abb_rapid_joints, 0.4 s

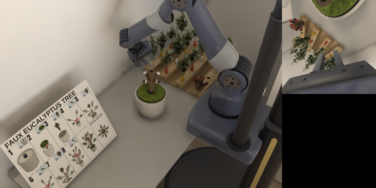R joints -12 45 88 -35 66 69, 490 -29 188, -10 -56 -82, 57 64 -51, 30. Torso joints 508. Base. Camera -218 965 1173, 43 -56 -71, -80 -60 -1
MoveAbsJ [-12.0,44.8,88.2,-35.3,66.1,68.9], vmax, fine, tool0;
g_MoveTo 30.5;
Set_torso [508.4];
Set_base [0.0,0.0,0.0];

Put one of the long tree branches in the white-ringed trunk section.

MoveAbsJ [-10.5,61.1,80.3,-54.6,67.6,115.6], vmax, fine, tool0;
Set_base [0.1,-0.1,0.0];
